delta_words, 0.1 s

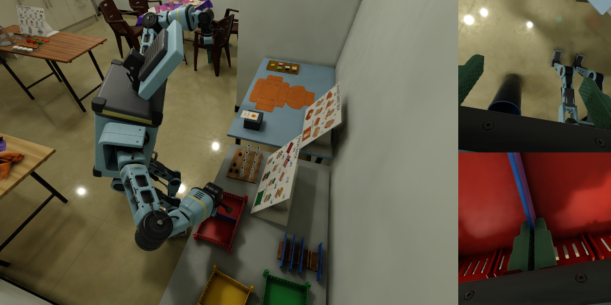R -72 1017 481, 0 100 1, -33 0 -94, 3. L -120 587 1279, 0 100 0, 12 0 -99, 110. Base. Camera 1070, 0 75 66, 100 0 0

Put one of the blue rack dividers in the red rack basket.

R tipaway 0 open 18 L right 0
